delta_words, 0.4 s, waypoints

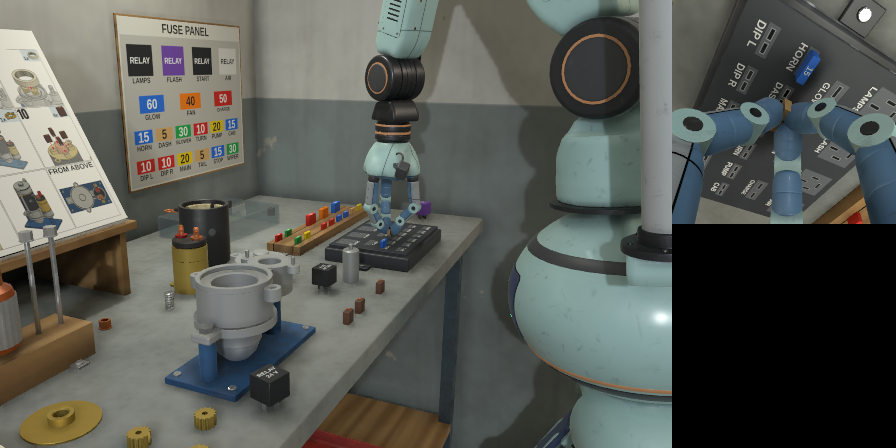R 94 270 1007, -1 100 1, -91 -1 41, 0, tips 0 -9 145, 5 6 144, -5 6 143. Base. Camera 329, 0 26 97, 100 0 0

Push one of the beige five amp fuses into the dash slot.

R left 1 down 4 tipaway 0 open 44t500532475i466478461m534477462
